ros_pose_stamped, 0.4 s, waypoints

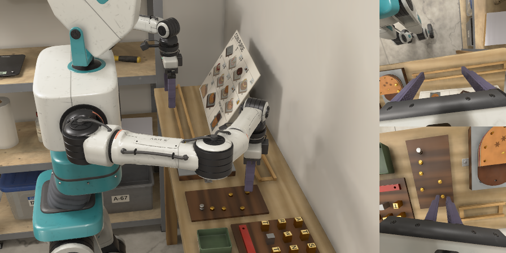R 510 -135 45, 0 0 -100, 31 95 0, 22. L 345 315 127, 0 0 -100, 5 100 0, 120. Base. Camera 102 -1215 957, 17 83 -53, 98 -20 0
right_pose: {position: {x: 0.5097, y: -0.1350, z: 0.0446}, orientation: {x: -0.156, y: -0.988, z: 0.002, w: 0.002}}
right_gripper: {position: 0.0218}
left_pose: {position: {x: 0.3445, y: 0.3145, z: 0.1274}, orientation: {x: -0.025, y: -1.000, z: 0.001, w: 0.001}}
left_gripper: {position: 0.1203}
base: {forward: 0.0000, left: 0.0000, turn_left: 0.000}

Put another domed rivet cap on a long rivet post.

right_pose: {position: {x: 0.5104, y: -0.1354, z: 0.0213}, orientation: {x: -0.156, y: -0.988, z: 0.002, w: 0.001}}
left_pose: {position: {x: 0.3444, y: 0.3145, z: 0.1274}, orientation: {x: -0.025, y: -1.000, z: 0.001, w: 0.001}}
base: {forward: -0.0001, left: 0.0000, turn_left: 0.000}
